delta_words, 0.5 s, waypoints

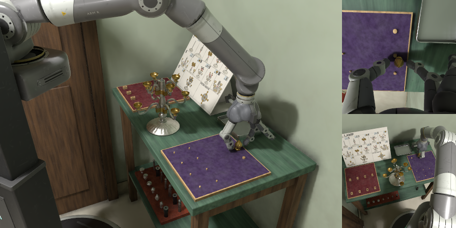R 244 668 914, -1 100 0, 92 1 39, 43, tips 0 -36 175, 30 123 158, 0 30 177, -30 122 159. Base. Camera 712, 0 51 86, 100 1 0

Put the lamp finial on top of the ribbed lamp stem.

R right 0 close 4t500504500i500501499m500499501r500502497 B500500500
